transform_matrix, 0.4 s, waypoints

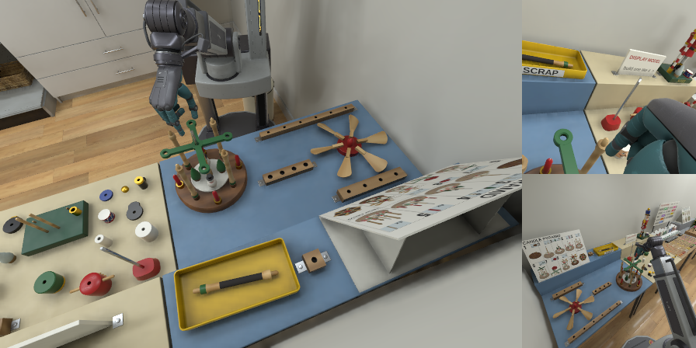R 620 -39 1092, 11 20 -97, 88 -48 0, 26, tips 15 17 122, 15 78 123, 6 37 87, -8 32 78, -18 32 70. Base. Camera 1079 142 1549, -53 0 -85, 7 100 -5
matrix: 0.465 0.879 0.105 0.620 0.857 -0.476 0.198 -0.039 0.224 -0.002 -0.975 1.092; gripper: 0.026; thumb: 0.015 0.017 0.122; index: 0.015 0.078 0.123; middle: 0.006 0.037 0.087; ring: -0.008 0.032 0.078; little: -0.018 0.032 0.070
base: 0.000 0.000 0.000

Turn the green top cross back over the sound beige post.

matrix: 0.455 0.879 0.145 0.619 0.862 -0.475 0.176 -0.038 0.224 0.045 -0.974 1.008; thumb: 0.015 0.016 0.122; index: 0.015 0.079 0.123; middle: 0.006 0.036 0.086; ring: -0.009 0.031 0.077; little: -0.017 0.032 0.070
